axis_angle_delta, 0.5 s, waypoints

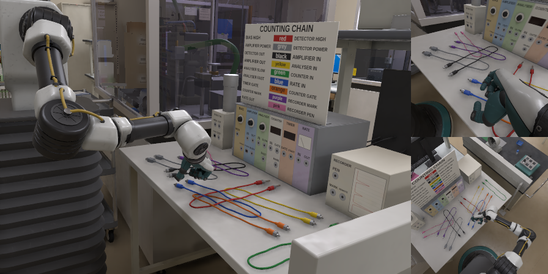R 357 -301 853, -22 44 -87, 92 39 -3, 16, tips 17 25 106, 17 69 108, 6 44 74, -10 40 66, -21 39 60. Base. Camera -84 -1194 1266, 47 84 -27, 87 -48 3

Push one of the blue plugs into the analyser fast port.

position: -0.3 1.9 -1.7; rotation: 0.68 -0.17 -0.71 4.7; gripper: 1.5; thumb: 0.0 -0.1 0.0; index: 0.0 -0.1 0.0; middle: 0.0 0.0 0.0; ring: 0.0 0.0 0.0; little: 0.1 0.0 -0.1
base: 0.0 0.0 0.0
